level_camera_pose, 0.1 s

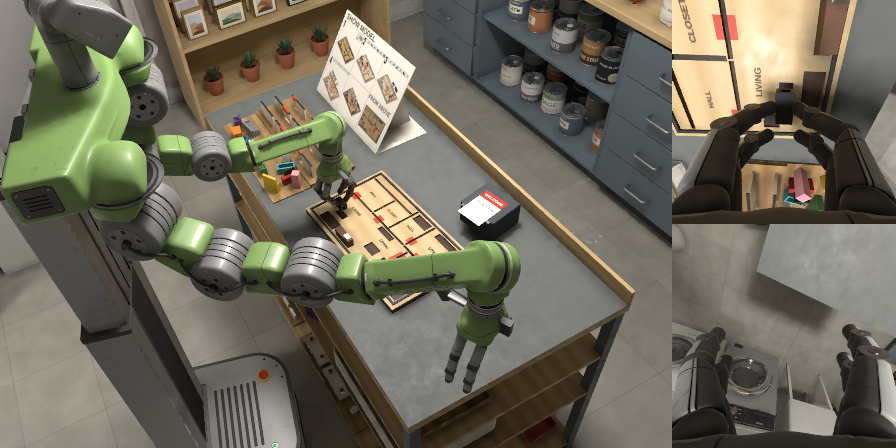R 163 1054 639, 0 100 0, 61 0 79, 126, tips 18 -74 147, 18 74 147, -18 74 147, -18 -74 147. L -121 1278 1298, -1 100 2, -85 0 -53, 15, tips 18 16 147, 18 -16 148, -18 -20 146, -18 20 146. Base. Camera 1353, -7 73 68, 100 10 0
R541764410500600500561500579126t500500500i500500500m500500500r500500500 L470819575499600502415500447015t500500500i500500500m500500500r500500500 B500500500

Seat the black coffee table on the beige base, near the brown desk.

L469824574498600502415500448000t500492497i500512495
